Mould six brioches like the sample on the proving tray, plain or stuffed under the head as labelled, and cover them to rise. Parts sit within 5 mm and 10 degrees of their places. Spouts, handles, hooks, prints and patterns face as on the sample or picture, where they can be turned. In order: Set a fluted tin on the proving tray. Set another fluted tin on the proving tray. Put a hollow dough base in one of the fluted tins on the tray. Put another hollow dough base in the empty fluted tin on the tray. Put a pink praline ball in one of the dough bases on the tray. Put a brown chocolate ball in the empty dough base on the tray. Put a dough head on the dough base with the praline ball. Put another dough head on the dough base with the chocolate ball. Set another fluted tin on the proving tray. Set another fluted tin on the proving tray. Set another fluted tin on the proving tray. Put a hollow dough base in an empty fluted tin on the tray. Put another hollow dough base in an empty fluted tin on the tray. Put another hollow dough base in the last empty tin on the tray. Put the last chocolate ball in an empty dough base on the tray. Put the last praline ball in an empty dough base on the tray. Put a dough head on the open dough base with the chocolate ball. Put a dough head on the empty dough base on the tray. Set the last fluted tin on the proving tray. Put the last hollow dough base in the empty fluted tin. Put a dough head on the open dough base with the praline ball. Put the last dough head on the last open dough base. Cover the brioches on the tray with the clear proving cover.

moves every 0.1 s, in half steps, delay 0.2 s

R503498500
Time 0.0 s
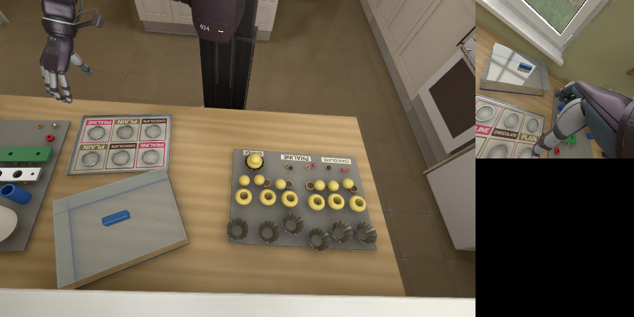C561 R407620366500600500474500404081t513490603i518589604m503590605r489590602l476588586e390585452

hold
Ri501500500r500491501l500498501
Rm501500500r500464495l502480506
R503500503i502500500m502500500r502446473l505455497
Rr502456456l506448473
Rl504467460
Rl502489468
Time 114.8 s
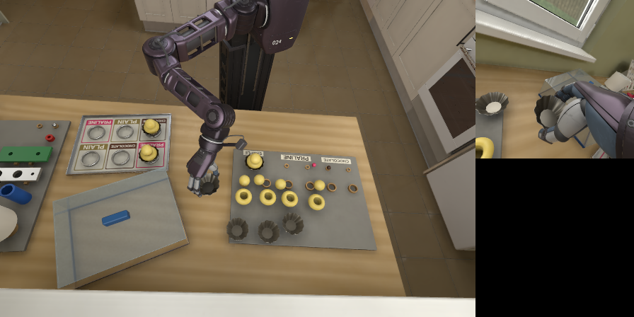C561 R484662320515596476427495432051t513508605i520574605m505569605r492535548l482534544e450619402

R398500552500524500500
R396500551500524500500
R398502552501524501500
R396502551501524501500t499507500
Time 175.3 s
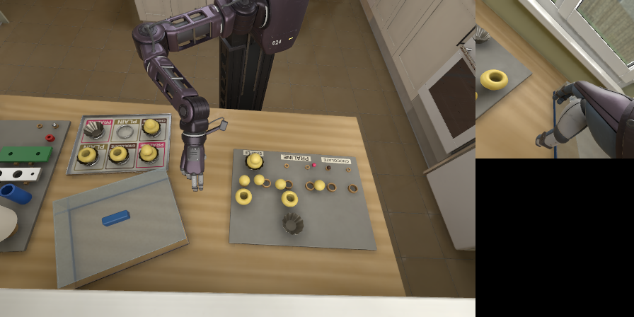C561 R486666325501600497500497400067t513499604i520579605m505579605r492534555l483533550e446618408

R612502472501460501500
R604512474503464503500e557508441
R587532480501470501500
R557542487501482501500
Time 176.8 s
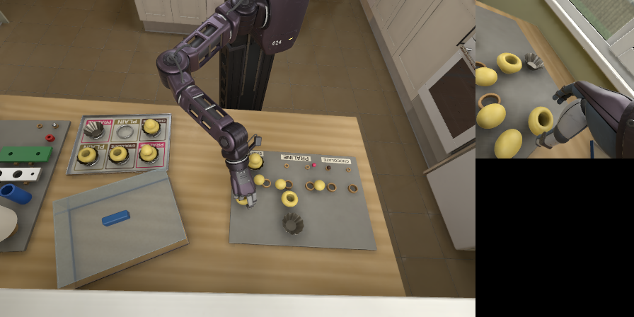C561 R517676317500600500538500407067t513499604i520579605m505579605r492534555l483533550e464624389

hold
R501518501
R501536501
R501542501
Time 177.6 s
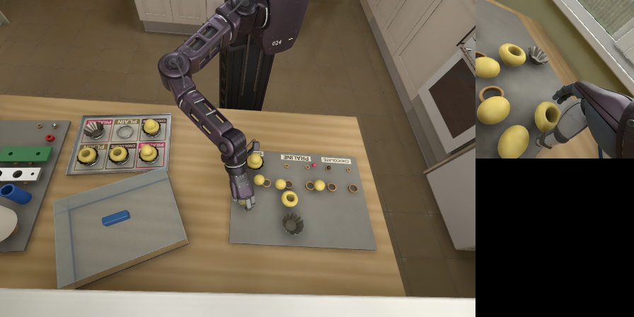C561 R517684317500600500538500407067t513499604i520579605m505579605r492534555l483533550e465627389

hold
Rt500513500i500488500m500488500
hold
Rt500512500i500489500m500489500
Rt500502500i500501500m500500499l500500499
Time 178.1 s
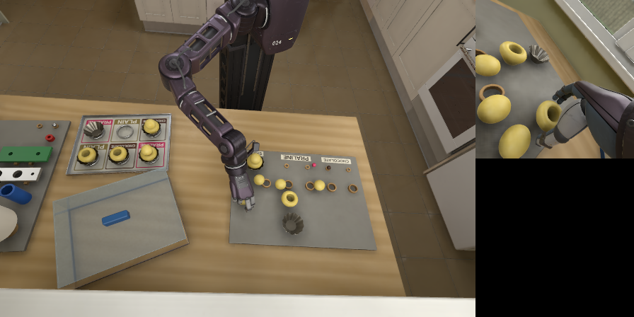C561 R517684317500600500538500407055t513505605i520573606m505573606r492534555l483533550e465627389

Rt500506500i500499500m500499499r500500498l500500498
hold
R501496501t500507500i500496500m500496500r500500498l500500498
R501488501i500495500r500500498l500500498
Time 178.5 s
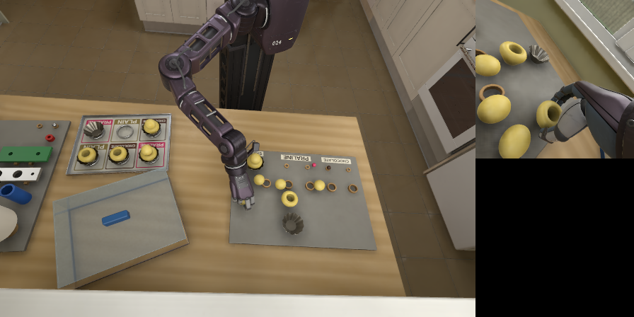C561 R517684317500600500538500407048t513509605i520571606m505570605r492534554l482533549e465627389

R501472501t500507500m500495500r500500498
R500452503t501507499r500500498l500500498
R496428504500504500500t501508499r500500498
R487404510500514500500r500500498l500501498
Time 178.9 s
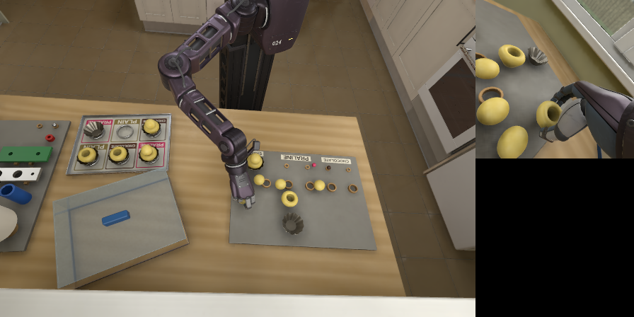C561 R517679317500600500538500407046t513510605i520569606m505569605r492534552l482533547e464625389

R464406521500524500500
R432426536500534500500
R406458547500538500500i499496499m500496499r500501499l500501499
R393482551500540500500
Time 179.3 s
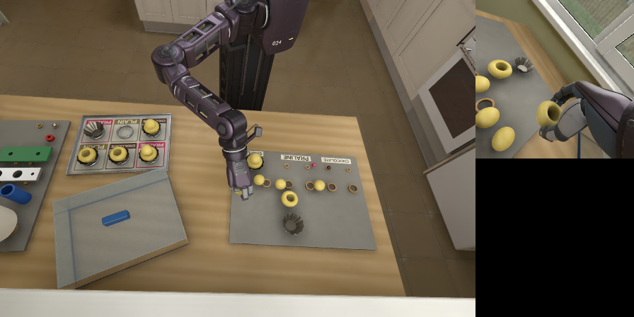C561 R510663320500600500524500403045t513511604i520569606m505568606r492534550l482534545e458620393

R392494552501542501500
R392498552501542501500
R393498554501540501500
R390500554500540500500
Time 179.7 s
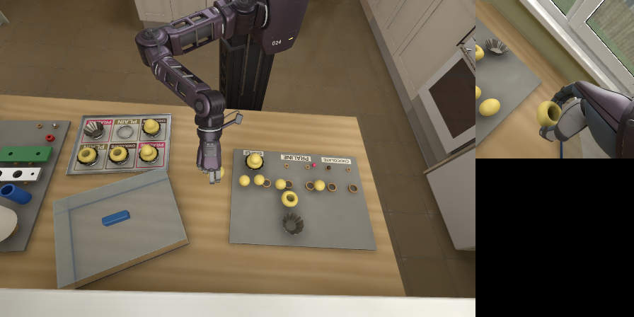C561 R489661330500600500496500400044t513511604i519568605m505568605r492535549l482535544e447617407

R390500554500542500500t499508499i500495500m500496499r499501499
R392498552500542500500e469492569
R393498551501540501500e474496570
R392500552501540501500
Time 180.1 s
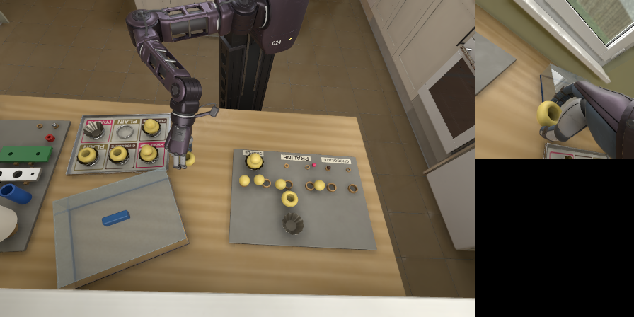C561 R469661339500600500472500404043t513512604i519568605m505567605r492535549l482535544e441615418

R392500552501540501500
R393498551500542500500
R393498551500542500500
R392500552501542501500t502507500m500496500
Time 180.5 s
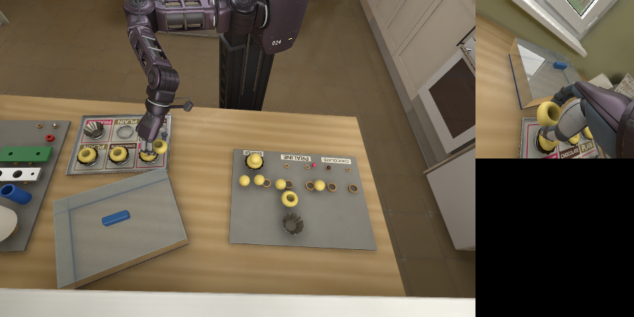C561 R445661351500600500444500417042t512512604i519567605m505567605r491536548l482535544e435613435

R392500552501540501500
R392498552501540501500
R393498551500540500500
R393498551499542501500
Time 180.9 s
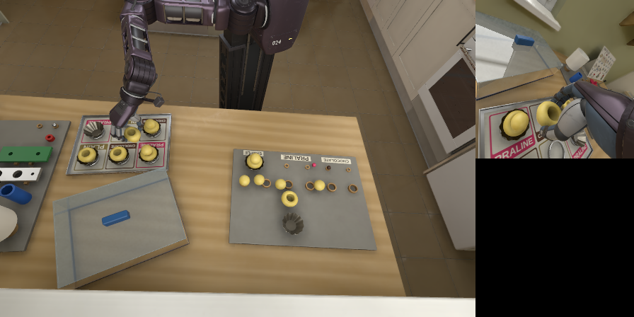C561 R423661361501600500423501436042t513512605i519567605m506566605r491536548l482535544e434610444

R392498550500542503500
R393498551501542501500
R395506550501540501500t499507499
R396518551501542501500e499512487
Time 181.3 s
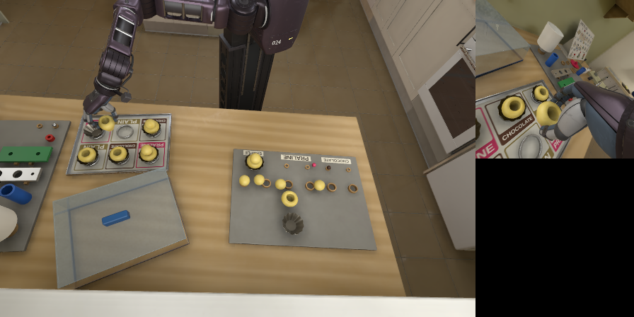C561 R401661371501600500408501460042t514512605i519567605m506566605r491536548l482535544e434609447

R415538541500536503500e497524480
R446566525499528501500
R477574508499518501500
R496564501
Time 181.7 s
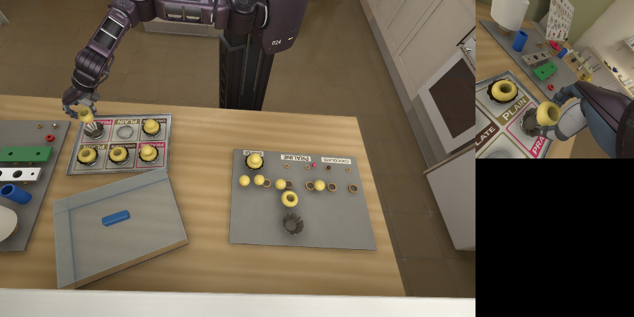C561 R384668379501600500401501484041t512513605i519567605m506566605r491536548l482535544e434612445

R503538500501502501500
R504516501
hold
hold
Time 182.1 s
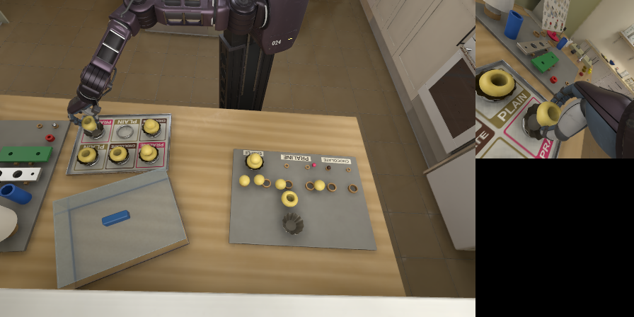C561 R383677379500600500401500488041t512513605i519567605m506566605r491536548l482535544e434614442

hold
hold
hold
R504498496
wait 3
R504514501t501506499
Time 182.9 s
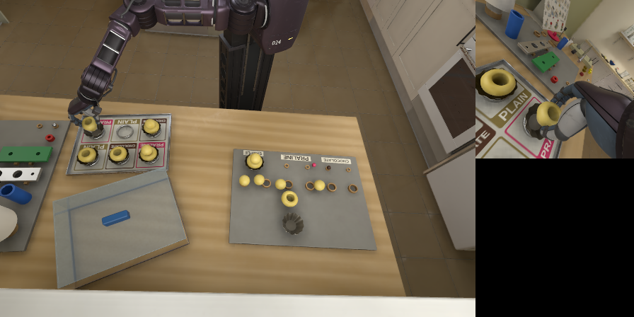C561 R383678379500600500401500487041t512513605i519567605m506566605r491536548l482535544e434614442

R504526501
R503530500
R504522499
R504514499
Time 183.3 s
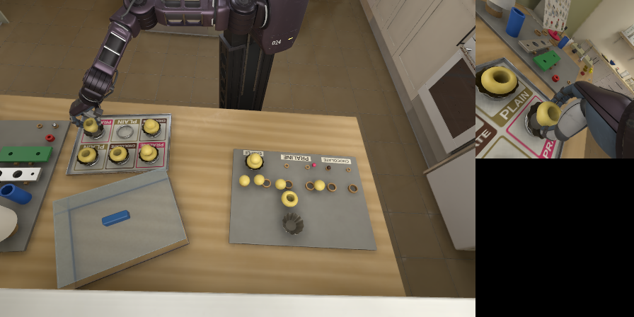C561 R383681379500600500401500487041t513512604i519567605m506566605r491536548l482535544e434615441

hold
hold
hold
Rt500504500i500498500m500499500
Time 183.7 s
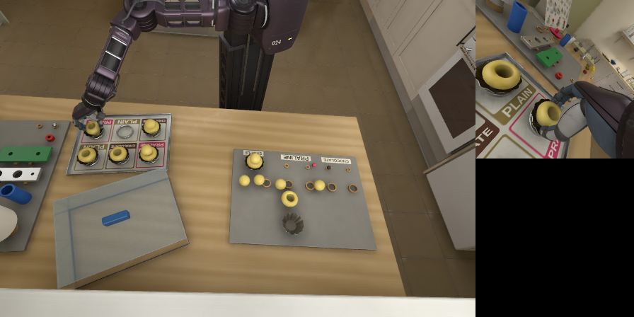C561 R383684379500600500401500487041t513512604i519567605m506566605r491536548l482535544e434615440

R503500500t500501500i500499500m500499500
Rt500498500i500502500m500502500
Rt500496500i500504500m500504500
Rt500489500i500511500m500511500r500500501l500500501
R503496500t500488500i500514500m500512500r500499504l500499503
R503494500t500491500i500510500r500500503
